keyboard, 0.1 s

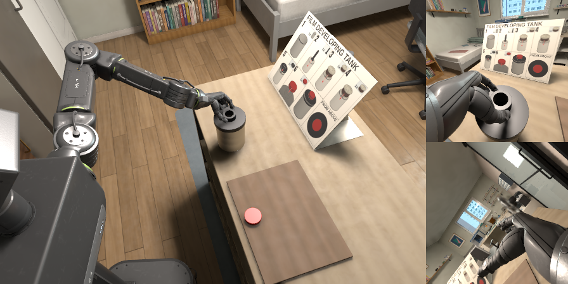R 102 601 98, 26 -14 96, 97 1 -26, 81, tips 13 -10 103, 18 89 104, 3 90 105, -11 90 102, -24 88 86. L -18 743 687, 52 81 -28, -49 2 -87, 26, tips 14 -12 104, 13 -62 105, 5 -38 53, -9 -36 47, -18 -35 43. Base. Camera 887, -8 79 61, 100 10 0

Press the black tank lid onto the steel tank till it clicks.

L> thumb -1 13 1 index -1 -12 2
